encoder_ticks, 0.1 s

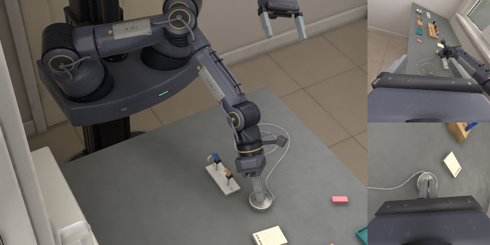R joints -63 98 -73 67 55 33 148, 644 82 23, 62 -12 -77, 51 -69 51, 3. L joints 45 -14 -8 129 67 55 77, 368 352 274, 85 -33 -42, -20 -93 32, 110. Torso joints 493. Camera 1248 -589 1208, -57 39 -72, 54 84 3
1327,3168,1217,2809,2679,2422,3730,3,2558,1894,1955,3515,2815,2672,2926,110,493

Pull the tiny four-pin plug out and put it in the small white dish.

1328,3168,1216,2808,2678,2424,3731,12,2558,1894,1955,3515,2815,2672,2926,110,493
